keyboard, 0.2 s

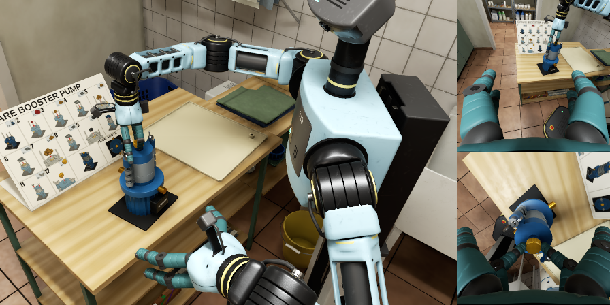R -221 635 820, 0 100 0, -39 0 92, 112, tips 19 -92 115, 19 92 115, -19 18 130, -19 -19 131. L -36 487 378, -56 43 71, 76 -8 65, 112, tips 19 66 131, 19 -66 131, -19 -66 131, -19 66 131. Base. Camera 1670, 5 62 78, 100 -8 0

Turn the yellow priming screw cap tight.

R> w8 e24
